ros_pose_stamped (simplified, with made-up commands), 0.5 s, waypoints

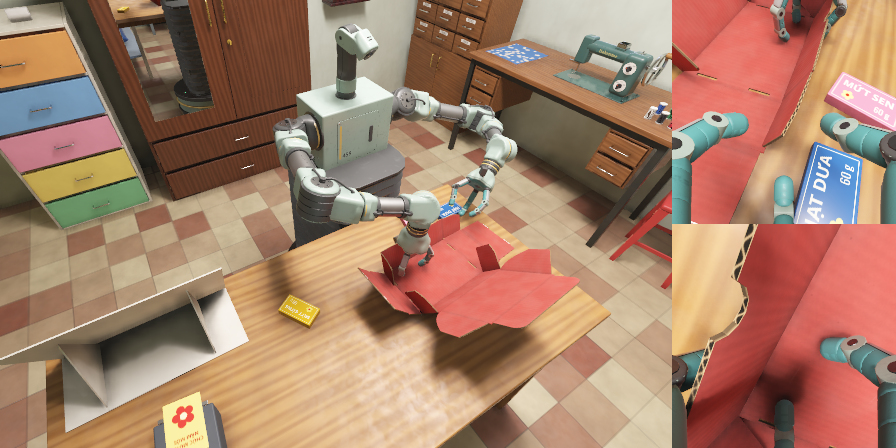R 482 -63 18, -4 0 -100, 100 -2 -4, 67, tips 0 -42 146, 36 21 146, -36 21 146. L 431 205 70, 22 -79 -57, -69 -54 48, 67, tips 0 41 146, 35 -20 147, -36 -21 147. Base. Camera 941 -612 876, -59 37 -71, 53 85 1
right_pose: {position: {x: 0.4817, y: -0.0626, z: 0.0182}, orientation: {x: -0.715, y: -0.699, z: 0.013, w: 0.014}}
right_gripper: {position: 0.0668}
right_thumb: {thumb_x: 0.0000, thumb_y: -0.0416, thumb_z: 0.1463}
right_index: {index_x: 0.0355, index_y: 0.0206, index_z: 0.1462}
right_middle: {middle_x: -0.0357, middle_y: 0.0211, middle_z: 0.1462}
left_pose: {position: {x: 0.4308, y: 0.2052, z: 0.0702}, orientation: {x: 0.837, y: -0.291, z: 0.264, w: 0.380}}
left_gripper: {position: 0.0667}
left_thumb: {thumb_x: 0.0000, thumb_y: 0.0415, thumb_z: 0.1465}
left_index: {index_x: 0.0353, index_y: -0.0204, index_z: 0.1469}
left_middle: {middle_x: -0.0360, middle_y: -0.0210, middle_z: 0.1469}
base: {forward: 0.0000, left: 0.0000, turn_left: 0.000}

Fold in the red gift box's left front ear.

right_pose: {position: {x: 0.4815, y: -0.0631, z: 0.0098}, orientation: {x: -0.714, y: -0.700, z: 0.020, w: 0.018}}
right_gripper: {position: 0.0714}
right_thumb: {thumb_x: 0.0000, thumb_y: -0.0417, thumb_z: 0.1463}
right_index: {index_x: 0.0399, index_y: 0.0267, index_z: 0.1479}
right_middle: {middle_x: -0.0336, middle_y: 0.0231, middle_z: 0.1473}
left_pose: {position: {x: 0.4361, y: 0.1626, z: 0.0649}, orientation: {x: 0.845, y: -0.267, z: 0.274, w: 0.373}}
left_gripper: {position: 0.0666}
left_thumb: {thumb_x: 0.0000, thumb_y: 0.0422, thumb_z: 0.1463}
left_index: {index_x: 0.0354, index_y: -0.0202, index_z: 0.1467}
left_middle: {middle_x: -0.0358, middle_y: -0.0208, middle_z: 0.1468}
